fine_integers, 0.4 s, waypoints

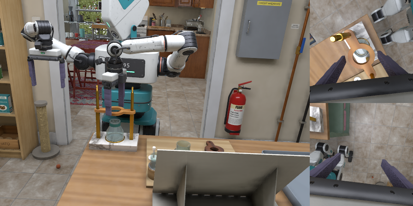R 280 -341 232, 0 0 -100, 0 -100 0, 128. L 390 1 179, -1 0 -100, -95 30 1, 100. Base. Camera 1418 216 608, -93 -4 -36, -6 100 5
27952,-34051,23206,31411,-17,-2,12800,38953,95,17942,18553,-25279,-121,9986,0,0,0

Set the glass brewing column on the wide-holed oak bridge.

27946,-34052,23213,31412,-16,1,12800,40029,727,31327,18870,-24902,49,9986,-5,2,1
